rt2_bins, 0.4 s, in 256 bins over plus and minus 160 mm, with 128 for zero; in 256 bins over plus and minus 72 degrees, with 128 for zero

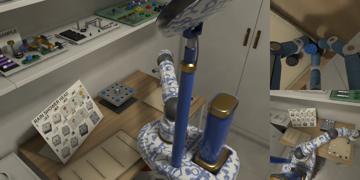R 469 -507 27, 13 -5 -99, 14 -99 7, 21, tips 0 -20 147, 13 8 145, -17 11 146. Base. Camera -408 829 1118, 53 -61 -59, -76 -65 -2

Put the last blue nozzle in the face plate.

0 140 145 154 128 128 135 243 128 128 128 128 128 128 128 128 128 128 128 128
